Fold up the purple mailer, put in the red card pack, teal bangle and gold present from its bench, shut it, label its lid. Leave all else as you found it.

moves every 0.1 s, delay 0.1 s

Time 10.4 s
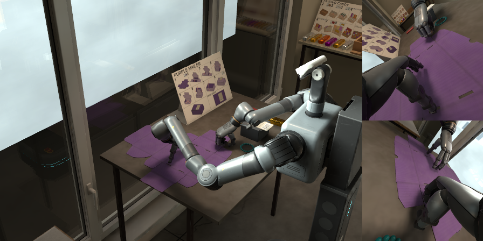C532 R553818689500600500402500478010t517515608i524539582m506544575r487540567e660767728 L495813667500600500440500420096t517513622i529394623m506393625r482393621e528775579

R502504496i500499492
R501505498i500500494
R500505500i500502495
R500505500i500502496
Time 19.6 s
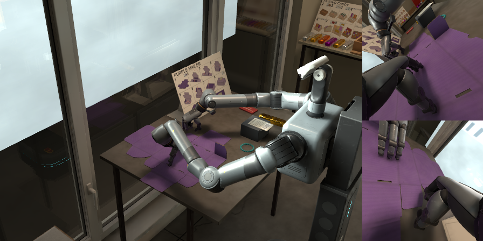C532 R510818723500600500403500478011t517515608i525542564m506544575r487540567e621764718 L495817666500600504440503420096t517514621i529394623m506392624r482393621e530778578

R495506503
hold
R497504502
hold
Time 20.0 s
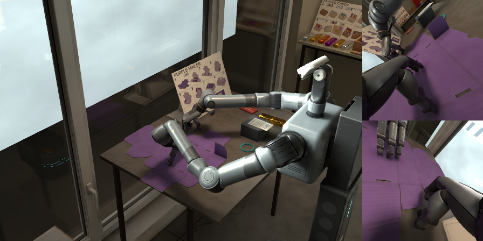C532 R510818724500600500403500478011t517515608i525542564m506544575r487540567e620764718 L495817666500600504440503420096t517513621i529394623m506392624r482393621e530778578

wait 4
R499507502500501499500 Lm500505502
R500510501
R498511500
R495508499 Lm500505503
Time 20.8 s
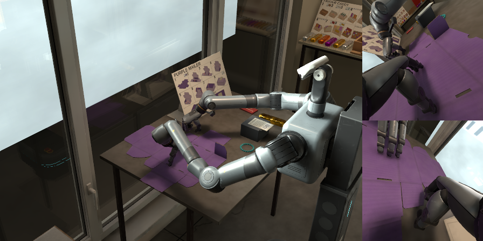C532 R510820723500600500402500479011t517515608i525542564m506544575r487540567e620765718 L495817666500600504440503420096t517514621i529394623m506392624r482393621e530778578

R493506496e496497499
R492504495e495497498
R491503495
R492502494
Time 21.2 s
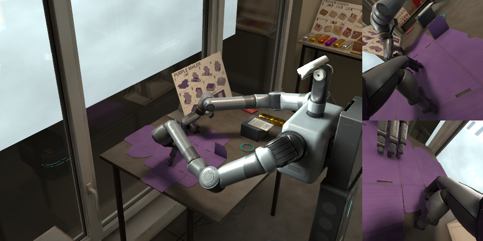C532 R508821721500600501402500478012t517515608i525542564m506544575r487540567e619764717 L495817666500600504440503420096t517514621i529394623m506392625r482393621e530778578

R493498495
R493494496499500500500 Lt500495501
R493491497
R493490496 L501522499
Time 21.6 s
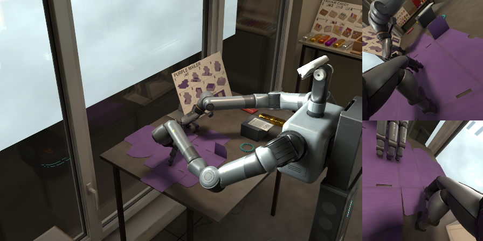C532 R508819720500600500402500479014t515513609i525542564m506544575r487540567e618764716 L495817666500600504440503420096t517513621i529394623m506394625r482393621e530778578

R491488494
R490487492
R488485489
R485485486
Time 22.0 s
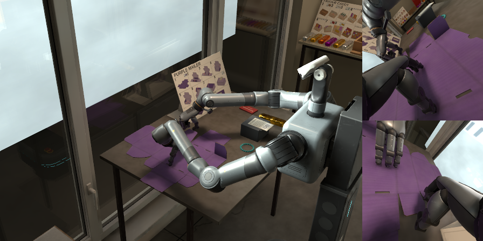C532 R506812719500600500402500479014t514513609i525542564m506544575r487540567e617762717 L495817666500600504440503420096t517513621i529394623m506393625r482393621e530778578

R482487483
R481492482
R480498480
R480503480 L501523500m500504502
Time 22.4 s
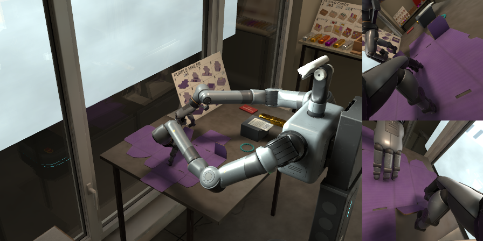C532 R501804712500600500402500478012t516514608i525542564m506544575r487540567e612758715 L495817666500600504440503420096t516513621i529394623m506393625r482393621e530778578

R480510481
R481515483
R483520486 Lt501496501
R485523489 Lt502496501
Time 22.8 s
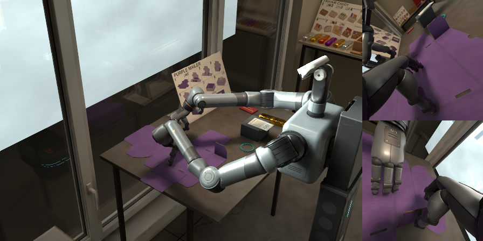C532 R493805703500600500402500478009t518518607i525542564m506544575r487540567e605757709 L495817666500600504440503420096t516512621i529394623m506393625r482393621e530778578

R488526493 L501523500
R489524493 Lm500504502
R492524495
R494522497
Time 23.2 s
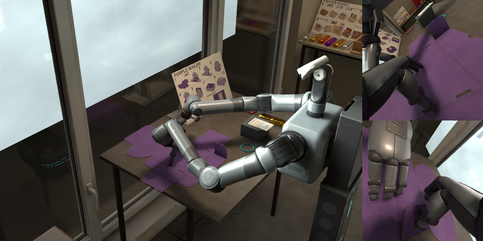C532 R490814698500600500402500478011t517516608i525542564m506544575r487540567e601760702 L495817666500600504440503420096t517513621i529394623m506393625r482393621e530778578

R495515500 L501522499
R496508501
R497504501 L501522498
hold
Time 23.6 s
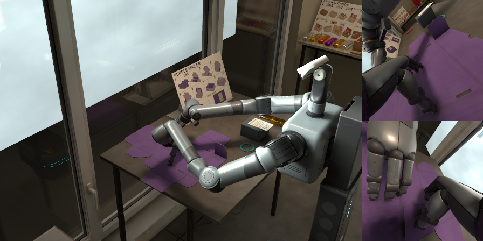C532 R489818698500600500402500479011t517515608i525542564m506544575r487540567e600761700 L495817666500600504440503420096t517513621i529394623m506393624r482393621e530777578

L501522499
R497502502
R497490502e501493506 Lm500503502
R498475502e503487511
R503463504
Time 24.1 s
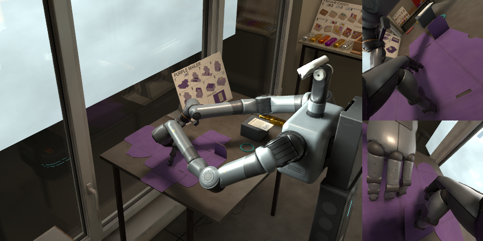C532 R489816698500600500402500479011t517515608i525542564m506544575r487540567e600760701 L495817666500600504440503420096t517513621i529394623m506393624r482393621e530778578

R510459506
R527473514499498499500
R545492522499497499500
R556505527499497499500
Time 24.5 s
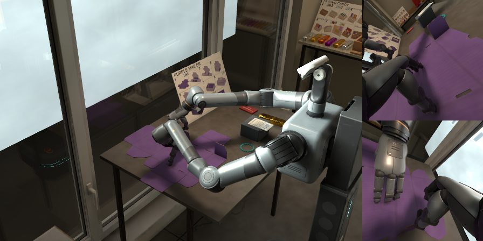C532 R495800700500600500403500478011t517515608i525542564m506544575r487540567e607756711 L495817666500600504440503420096t517513621i529394623m506393624r482393621e530777578

R559507528499497499500e558507534
R558506527499496499500
R558506527499496499500
R558508527499496498500
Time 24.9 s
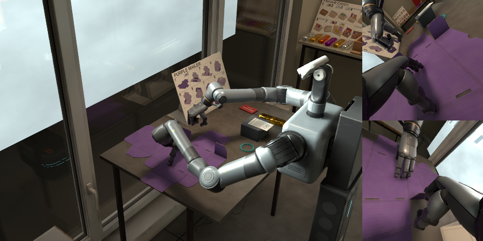C532 R520801711499600500404499473011t517515608i525542564m506544575r487540567e632760725 L495817666500600504440503420096t517513621i529394623m506393624r482393621e530778578

R557510527499497498500
R545520522499497498500 Lm500503502
R529532516
R514539510
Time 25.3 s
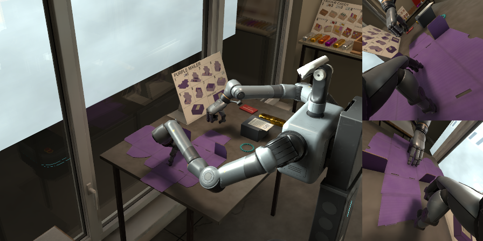C532 R544804721499600500405499469011t517515608i525542564m506544575r487540567e655759730 L495817666500600504440503420096t517513621i529394623m506393624r482393621e530778578

R503539505
R498527502
hold
R498504502
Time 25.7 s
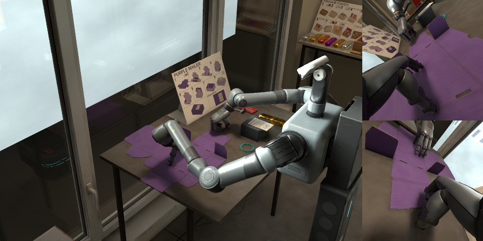C532 R548818722500600499405500468011t517515608i525542564m506544575r487540567e658764729 L495817666500600504440503420096t517513621i529394623m506393624r482393621e530778578

R498503502500500500500
hold
hold
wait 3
R498506502
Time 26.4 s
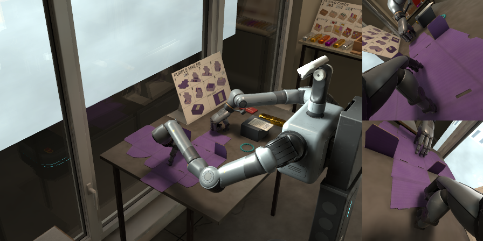C532 R549818723500600500405500468011t517515608i525542564m506544575r487540567e659764729 L495817666500600504440503420096t517513621i529394623m506393624r482393621e530778578

R498510502
R496511501
R494508499 Lt501495501
R493505496
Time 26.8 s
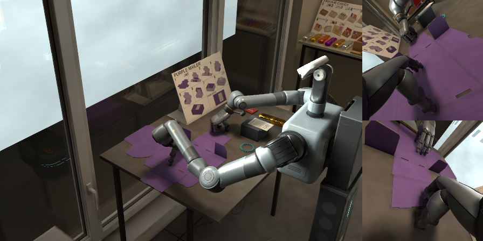C532 R548821722500600500405500468011t517515608i525542564m506544575r487540567e658765728 L495817666500600504440503420096t517513621i529394623m506393624r482393621e530778578

R492504494e495499500
R491503493 Lm500503503
R491502494
R493499496
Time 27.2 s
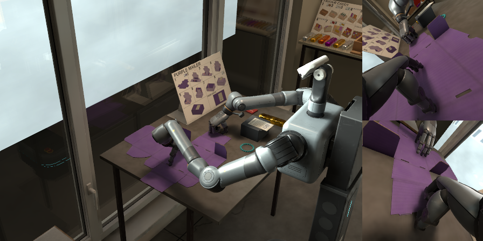C532 R546821720500600500405500468013t516514608i525542564m506544575r487540567e656765728 L495817666500600504440503420096t517512621i529394623m506393625r482393621e530777578

R494496497
R494492497
R494489497 Lt500495501m500502502
R493487497
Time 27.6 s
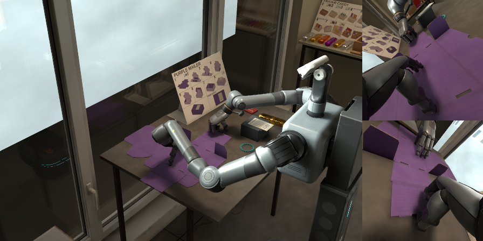C532 R546818719500600500405500468014t515513609i525542564m506544575r487540567e656764728 L495817666500600504440503420096t517513621i529394623m506393625r482393621e530777578

R492484495
R491480493
R489476492
R487472489 Lm500502501
